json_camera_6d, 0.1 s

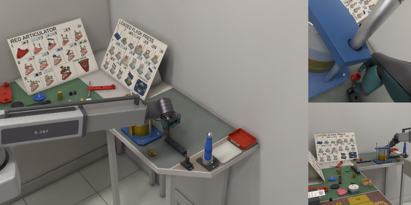R 59 122 1841, 1 81 58, 26 -57 78, 14, tips 15 24 122, 15 70 122, 7 36 87, -9 31 78, -19 32 70. Base. Camera 2029, -1 -82 -57
{"arm": {"position": [0.059, 0.122, 1.841], "rotation": [-0.967, -0.142, 0.212, 0.255, -0.566, 0.784], "gripper": 0.014, "thumb": [0.015, 0.024, 0.122], "index": [0.015, 0.070, 0.122], "middle": [0.007, 0.036, 0.087], "ring": [-0.009, 0.031, 0.078], "little": [-0.019, 0.032, 0.070]}, "base": [0.000, 0.000, 0.000]}

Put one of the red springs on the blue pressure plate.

{"arm": {"position": [0.059, 0.121, 1.841], "rotation": [-0.967, -0.141, 0.213, 0.255, -0.566, 0.784], "gripper": 0.014, "thumb": [0.015, 0.025, 0.122], "index": [0.015, 0.072, 0.123], "middle": [0.006, 0.036, 0.087], "ring": [-0.009, 0.031, 0.078], "little": [-0.018, 0.032, 0.070]}, "base": [0.000, 0.000, 0.000]}
